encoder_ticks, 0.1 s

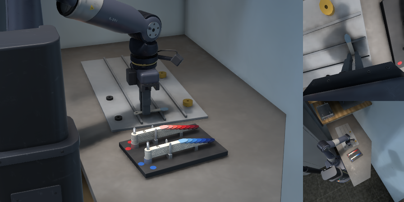R joints 68 13 103 0 64 23, 186 -319 809, 0 0 -100, -100 3 0, 11. Torso joints 293. Base. Camera -954 25 1402, 86 -27 -43, -31 -95 -1
2827,2201,3221,2047,2771,2313,11,293,0,0,2048

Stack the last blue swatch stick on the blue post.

2827,2196,3214,2047,2783,2312,0,293,0,0,2048
